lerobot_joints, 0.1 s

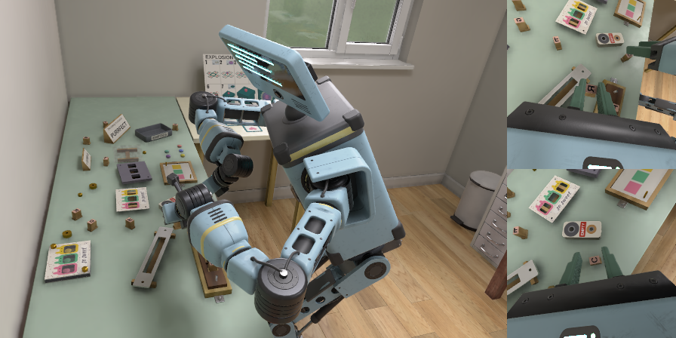R joints 126 4 -102 121 -114 114 148, 414 -40 66, 56 -36 -75, -54 -84 0, 38. L joints 103 63 -71 125 -87 54 -10, 469 145 107, 22 -66 -72, -93 -36 4, 21. Torso joints 341. Base. Camera 410 1089 803, -13 -86 -48, -99 10 10
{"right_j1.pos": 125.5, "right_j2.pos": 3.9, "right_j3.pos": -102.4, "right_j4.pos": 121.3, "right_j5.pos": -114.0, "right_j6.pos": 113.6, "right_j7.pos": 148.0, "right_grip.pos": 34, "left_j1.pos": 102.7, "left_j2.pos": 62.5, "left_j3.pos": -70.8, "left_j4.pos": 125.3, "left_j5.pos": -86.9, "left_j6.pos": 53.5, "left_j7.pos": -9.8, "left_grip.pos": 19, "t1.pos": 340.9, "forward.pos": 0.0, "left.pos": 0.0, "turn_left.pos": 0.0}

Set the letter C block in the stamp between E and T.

{"right_j1.pos": 125.8, "right_j2.pos": 4.0, "right_j3.pos": -102.1, "right_j4.pos": 121.3, "right_j5.pos": -113.8, "right_j6.pos": 113.8, "right_j7.pos": 147.9, "right_grip.pos": 34, "left_j1.pos": 101.2, "left_j2.pos": 73.2, "left_j3.pos": -70.0, "left_j4.pos": 132.2, "left_j5.pos": -76.6, "left_j6.pos": 53.1, "left_j7.pos": -21.0, "left_grip.pos": 13, "t1.pos": 338.6, "forward.pos": 0.0, "left.pos": 0.0, "turn_left.pos": 0.0}
